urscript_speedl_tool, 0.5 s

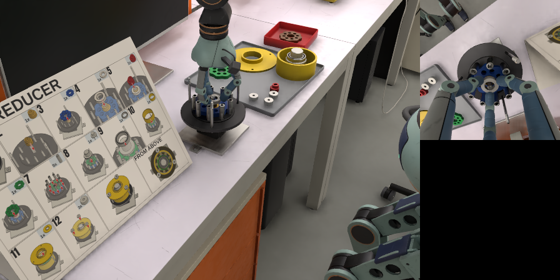R 7 549 869, 0 100 0, -100 0 5, 27, tips 0 -22 146, 18 11 146, -19 11 146. Base. Camera 657, 0 61 79, 100 0 0

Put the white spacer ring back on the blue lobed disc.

speedl(in_tool([0.000, 0.002, 0.007, 0.00, 0.00, 0.00]), a=5)
rq_move(232)
set_thumb([0.000, 0.000, 0.000])
set_index([0.000, 0.000, 0.000])
set_middle([0.000, 0.000, 0.000])
set_base([0.000, 0.000, 0.000])
